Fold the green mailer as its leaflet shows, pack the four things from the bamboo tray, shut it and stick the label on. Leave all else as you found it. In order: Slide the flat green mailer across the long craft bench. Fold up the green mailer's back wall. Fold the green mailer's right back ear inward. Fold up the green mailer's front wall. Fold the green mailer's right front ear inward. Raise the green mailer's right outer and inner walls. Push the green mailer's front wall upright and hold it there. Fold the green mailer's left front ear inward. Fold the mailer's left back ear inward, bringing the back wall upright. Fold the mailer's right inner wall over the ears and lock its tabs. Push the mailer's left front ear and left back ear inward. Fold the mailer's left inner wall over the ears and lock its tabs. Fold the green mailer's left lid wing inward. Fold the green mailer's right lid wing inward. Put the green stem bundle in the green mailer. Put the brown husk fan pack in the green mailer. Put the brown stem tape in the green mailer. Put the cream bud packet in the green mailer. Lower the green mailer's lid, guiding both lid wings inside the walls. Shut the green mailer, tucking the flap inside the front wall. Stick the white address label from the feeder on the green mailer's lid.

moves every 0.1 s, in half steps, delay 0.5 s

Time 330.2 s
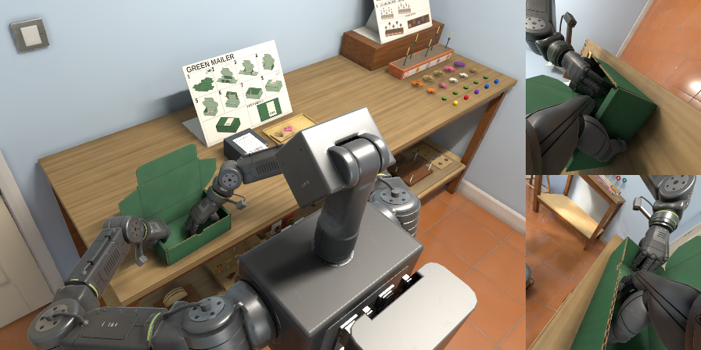C542 R471739450503600502414504449056t513507605i517576605m503574605r490572602l477575592e557668464 L438738436476593527425500434004t512476604i519460605m503459605r489460603l477460592e422682337

Ri501494500m501501502 L499522496519500518500
L498524495514500514500t504478493i499510496r501504498l500501500
hold
hold
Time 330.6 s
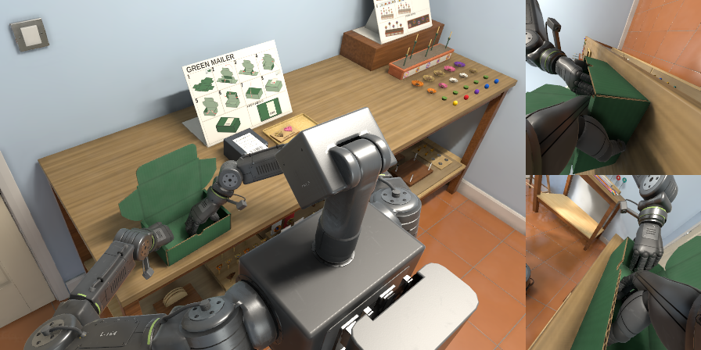C542 R471739450503600502414504450055t513507605i517575605m503574605r490572602l477575592e557668464 L439739435464584541425500433004t510477604i517461604m504459605r489460603l476460592e423685332

Rm501500502
Ri499498500
hold
L492514497502500501500t504469487i500514493m500505497r502505498
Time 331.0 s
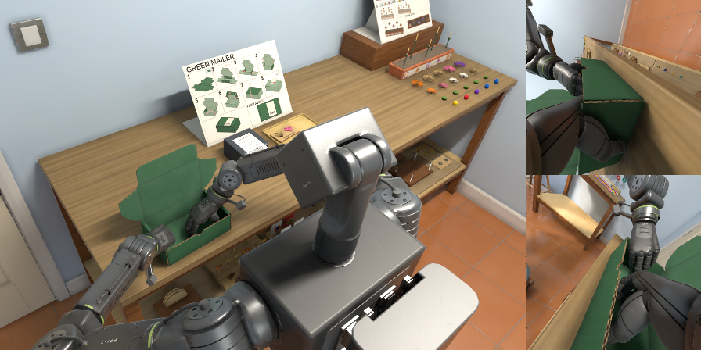C542 R471739450503600503414504450053t513507605i518572605m503573605r490572602l477575592e557668464 L439738436458578547426500433005t511478605i518461604m504460604r489460603l477460592e424687330

L488500498491502490500t505468486i499515492
Ri500499500 L485492499481502482500t505468486l501501499
L485490501473500475500i499516491m500506496r501506497
Ri500500501 L487490502468500471500i498517491l500502499
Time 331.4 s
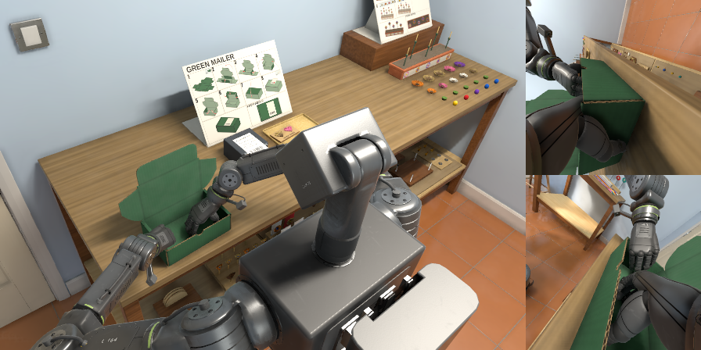C542 R471739450503600503414504450053t513507605i518571605m503573605r490572602l477575592e557668464 L439739435458578546425500433005t512478605i516461604m504460604r489460603l477460592e424687331

Rm500499502 L489490502467498469500m501507496l499501500
Ri500501500m500497502 L491490501465498468500
L493492502465498468500
R499502504502498494500m501495501 L492492504463498467500
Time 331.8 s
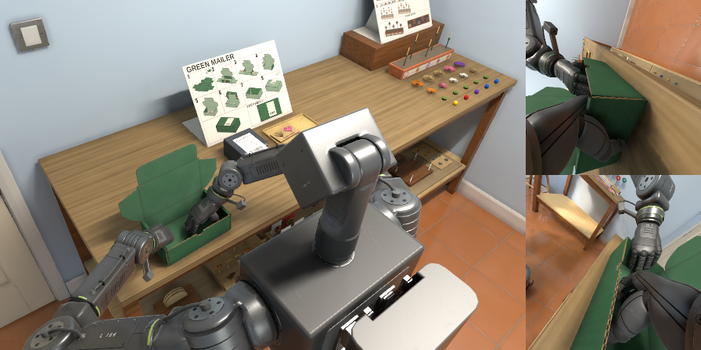C542 R471739450503600502414504450053t513507605i518571605m504574605r490572602l477575592e557668464 L438738435466586538425499434004t512476604i518460605m503459604r489460603l478460592e422682334

R485482512502492494500i500501500m501494501 L492492504463498467500
R483460511 L497492503470502472500
R492444504m500494500 L504494501481506482500
R506436496m499499500 L510500497490508492500
